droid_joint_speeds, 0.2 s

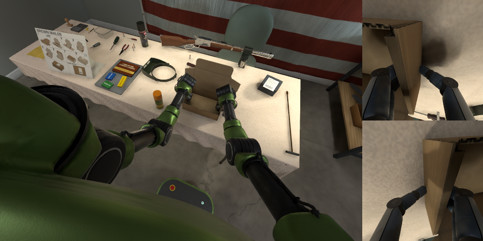R joints -23 40 46 -33 -86 -61, 701 -8 766, 24 18 -95, -6 98 17, 4, tips 0 1 142, 12 22 145, -12 22 145. L joints 1 28 66 -30 -81 -86, 695 261 766, 24 -17 -95, 4 98 -17, 4, tips 0 0 144, 12 -22 144, -12 -21 147. Torso joints 574. Base. Head 24 60. Camera 96 28 1563, 45 20 -87, 41 -91 0

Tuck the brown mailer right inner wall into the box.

[0.00, 0.06, -0.12, 0.00, -0.01, 0.04, 0.95, 0.000, -0.043, 0.017, 0.000, 0.031, 0.006, 0.000, 0.032, 0.006, 0.00, 0.00, 0.00, 0.00, 0.00, 0.00, 0.94, 0.000, 0.031, 0.009, 0.000, -0.031, 0.005, 0.000, -0.032, 0.005, 0.000, 0.000, 0.000, 0.00, 0.00, 0.00]
